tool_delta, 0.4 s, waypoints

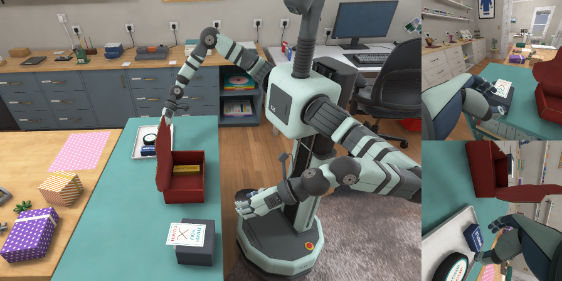R -259 691 987, -54 84 -3, 7 0 -100, 54, tips 12 6 105, 20 72 106, 5 72 106, -8 34 55. L 75 578 475, -50 67 55, 74 0 67, 32, tips 12 -17 105, 18 -61 105, 3 -62 105, -10 -62 102. Base. Camera 788, -2 60 80, 100 4 0

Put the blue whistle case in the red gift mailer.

R467539560499499498501t500500500i500500500m500500500r500500500 L500500500t500500500i500500501m500500500r500500500 B500500500
